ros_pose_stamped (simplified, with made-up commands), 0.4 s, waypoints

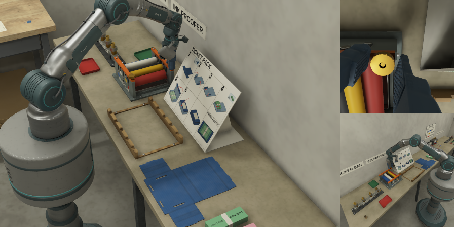R 679 250 129, 0 0 -100, -28 -96 0, 37. Base. Camera -156 -1455 1324, 34 71 -61, 90 -44 -1
pose: {position: {x: 0.6786, y: 0.2496, z: 0.1294}, orientation: {x: 0.990, y: -0.144, z: -0.002, w: 0.002}}
gripper: {position: 0.0370}
base: {forward: 0.0000, left: 0.0000, turn_left: 0.000}

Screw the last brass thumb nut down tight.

pose: {position: {x: 0.6856, y: 0.2514, z: 0.1286}, orientation: {x: 0.998, y: 0.063, z: 0.000, w: 0.003}}
